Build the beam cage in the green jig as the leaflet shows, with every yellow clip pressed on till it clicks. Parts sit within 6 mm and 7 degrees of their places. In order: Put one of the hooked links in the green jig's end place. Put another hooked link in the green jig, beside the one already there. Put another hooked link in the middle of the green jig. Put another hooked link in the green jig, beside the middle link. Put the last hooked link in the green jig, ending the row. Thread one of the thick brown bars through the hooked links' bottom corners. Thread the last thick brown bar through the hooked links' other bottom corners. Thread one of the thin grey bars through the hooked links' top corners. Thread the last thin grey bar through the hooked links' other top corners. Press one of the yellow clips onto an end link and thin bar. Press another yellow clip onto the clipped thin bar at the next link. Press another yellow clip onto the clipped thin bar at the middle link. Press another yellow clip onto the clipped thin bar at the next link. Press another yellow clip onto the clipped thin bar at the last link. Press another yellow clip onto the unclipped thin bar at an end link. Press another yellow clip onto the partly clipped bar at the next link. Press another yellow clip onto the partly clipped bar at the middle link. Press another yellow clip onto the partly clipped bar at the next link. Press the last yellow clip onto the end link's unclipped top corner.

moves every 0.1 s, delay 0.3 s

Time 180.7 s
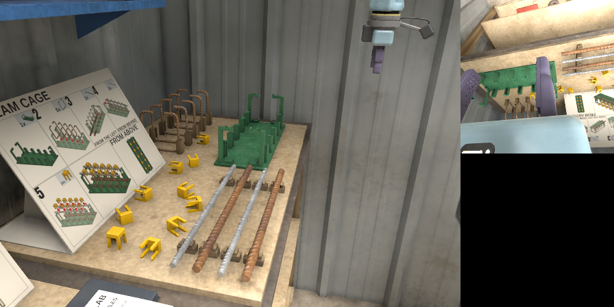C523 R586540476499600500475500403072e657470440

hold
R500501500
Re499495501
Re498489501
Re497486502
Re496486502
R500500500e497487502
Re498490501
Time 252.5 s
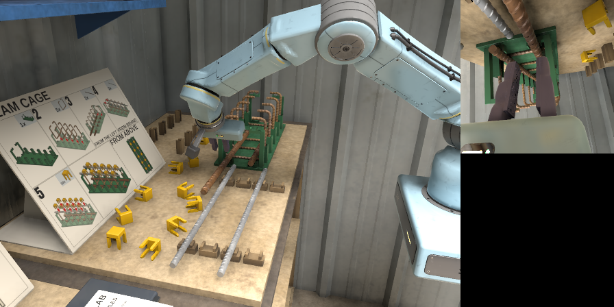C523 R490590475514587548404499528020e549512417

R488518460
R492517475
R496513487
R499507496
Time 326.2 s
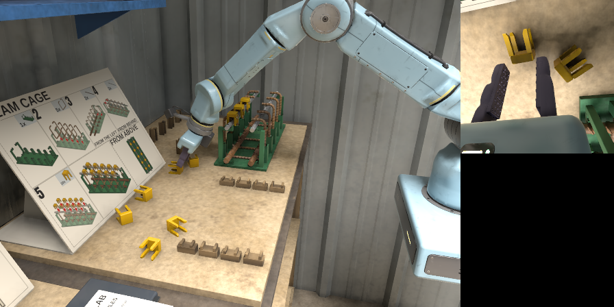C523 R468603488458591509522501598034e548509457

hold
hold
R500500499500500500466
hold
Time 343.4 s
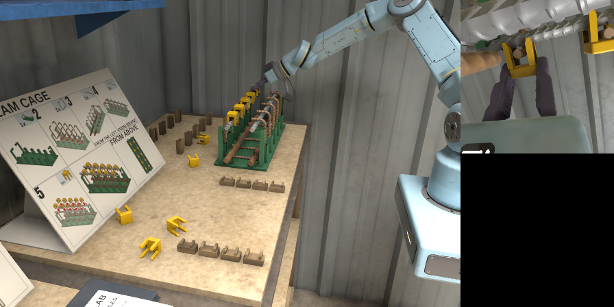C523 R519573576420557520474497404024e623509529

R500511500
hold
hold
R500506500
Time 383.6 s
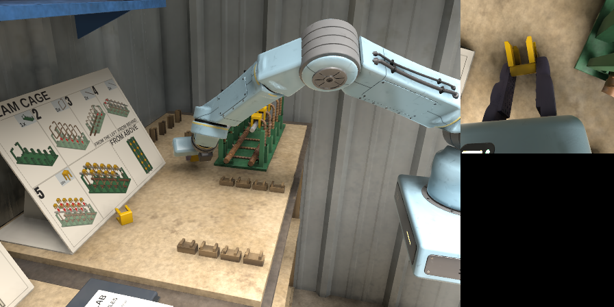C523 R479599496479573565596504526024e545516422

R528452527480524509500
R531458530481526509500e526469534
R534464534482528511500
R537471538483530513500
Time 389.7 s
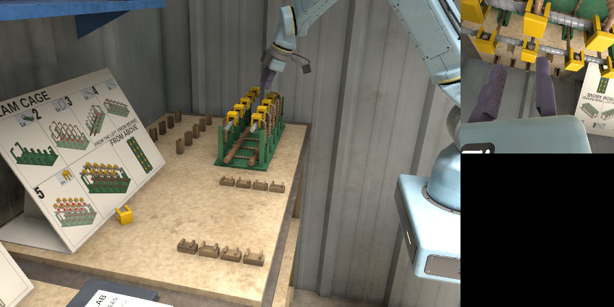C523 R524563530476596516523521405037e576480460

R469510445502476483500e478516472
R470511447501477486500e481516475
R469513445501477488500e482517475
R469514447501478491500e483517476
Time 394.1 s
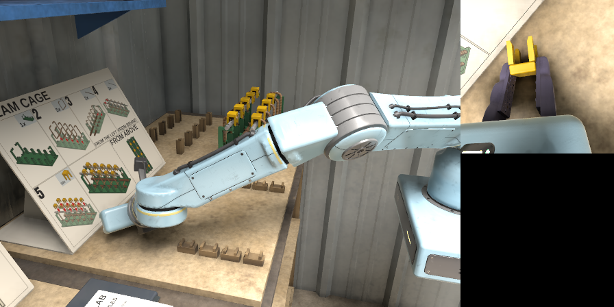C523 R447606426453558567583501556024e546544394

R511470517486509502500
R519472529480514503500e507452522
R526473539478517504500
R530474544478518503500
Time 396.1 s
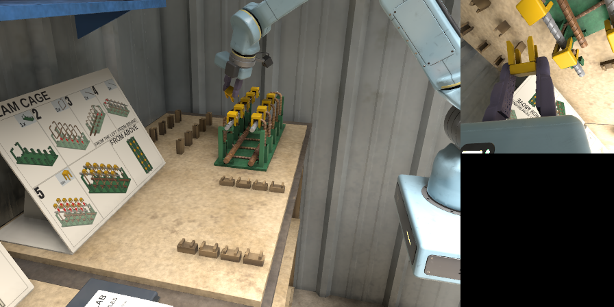C523 R506562519479595524565532432024e574481459

R532500555490522512500e514502536
R532502554490523514500e515505537
R532504555488525516500
R531506553486527518500
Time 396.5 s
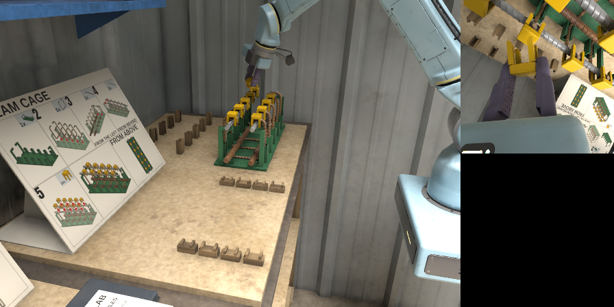C523 R520561543471594519535529411024e579481473

R525508544485527519500
R517509531485524519500
R510509519489517514500
R506508511493510508500
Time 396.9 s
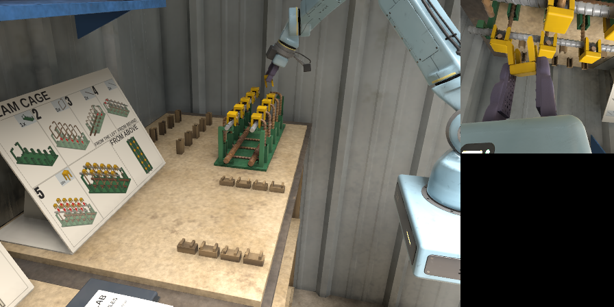C523 R533563565453587515491512401024e587485491

R502504504497504503500
R501502501499501501500
R500500500
hold
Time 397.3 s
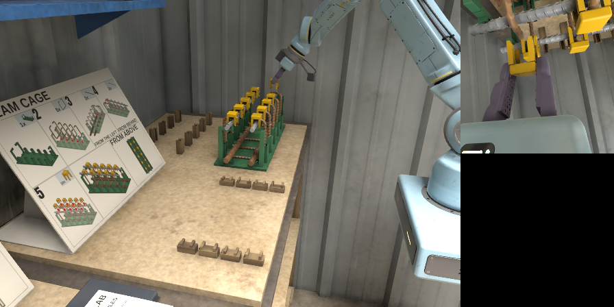C523 R536566571443581513473497404024e590488497

R500501500
R500507500
R500513500501500500500
R500515500
R501514500
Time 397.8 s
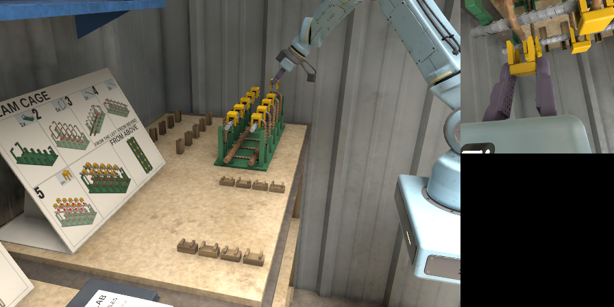C523 R536567571443581513474497404024e590488498

R501513500
R500512500e496505503
R500510500e495504503
R500512499
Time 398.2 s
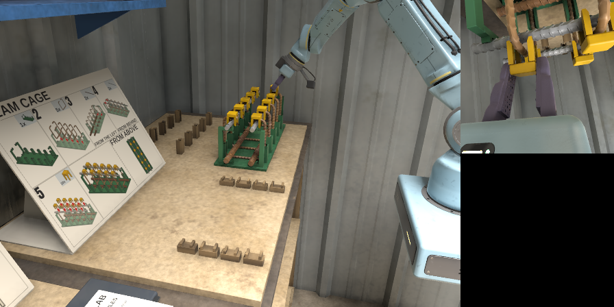C523 R536573571443581514474498404024e590490500

R500513499
hold
hold
R500512500
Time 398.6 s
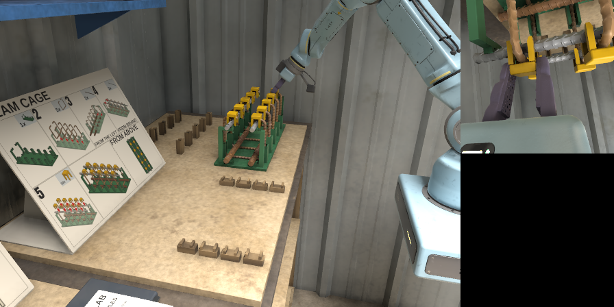C523 R536575571442580515474499404024e589490500

R500511500
R500506500
R500501500
R500499500
R500498500
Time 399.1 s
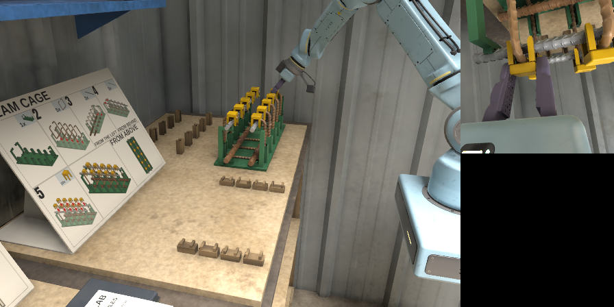C523 R536575571443581515474499404024e589490500

R500497500
hold
hold
R501498499500500500510
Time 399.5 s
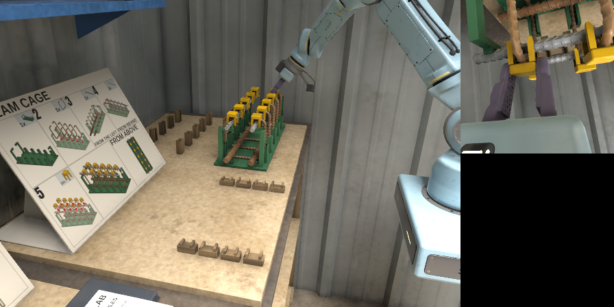C523 R536575571443581514473498404024e589490500

R501498499500500500509
hold
hold
hold
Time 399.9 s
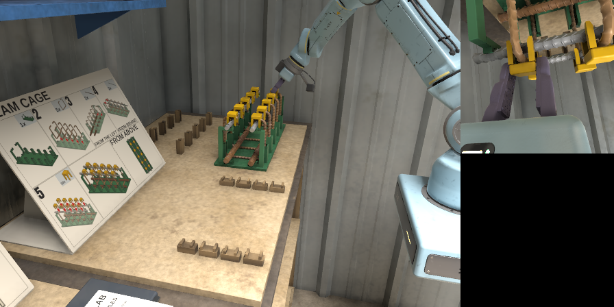C523 R536574571443581514473498404032e589490500

R499501499
R499502498
hold
hold
hold
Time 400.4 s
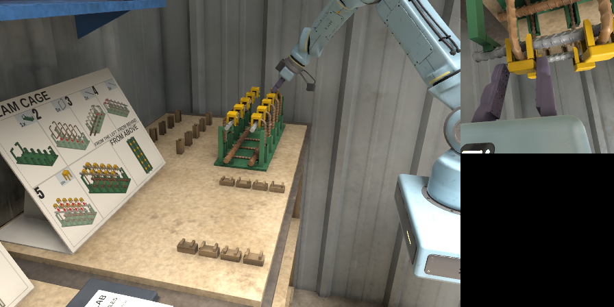C523 R536574571443581514473498404034e589490500

R501495499
R502488499
R505479499
R509473498500500500538
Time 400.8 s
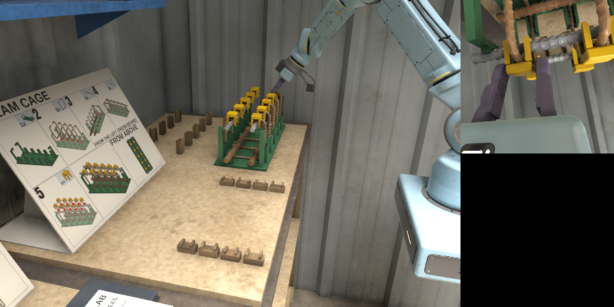C523 R536574571443581514473498404034e589490499

R519467494
R529466491
R533471491
R531477492
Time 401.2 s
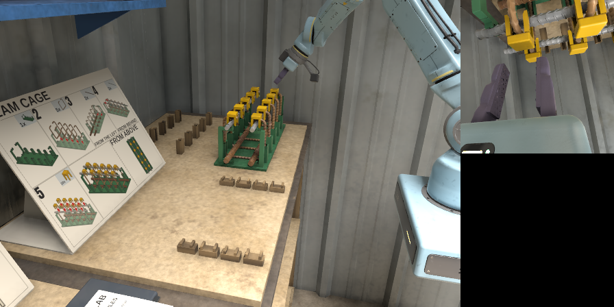C523 R541562569443581514474498404041e594484494

R522485494
R514491496
R506496499
hold
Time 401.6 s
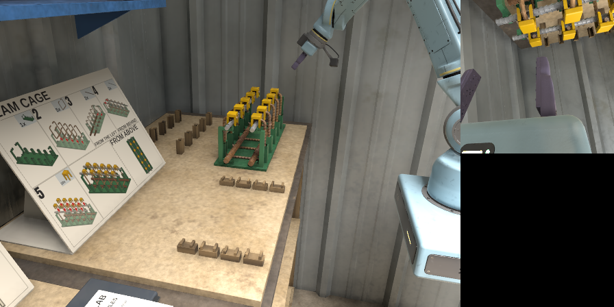C523 R554552566443581515473499404072e603476488

hold
hold
hold
hold
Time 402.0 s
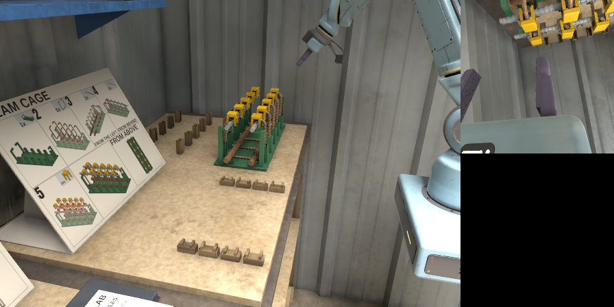C523 R555551565443581514473498404072e604475487

hold
hold
hold
hold
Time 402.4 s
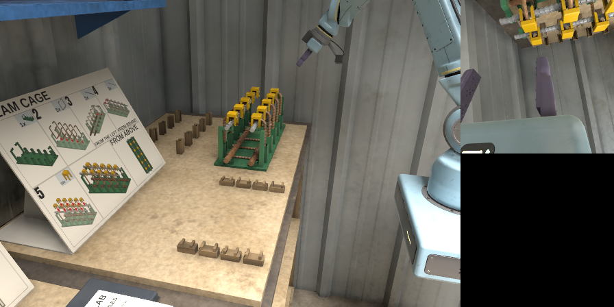C523 R555551565443581514474498404072e604475487

hold
hold
hold
hold
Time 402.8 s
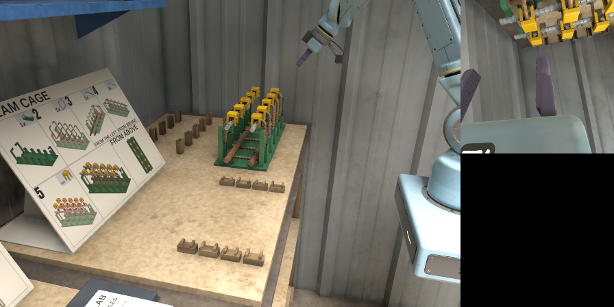C523 R555551565443581514474498404072e604475487

done
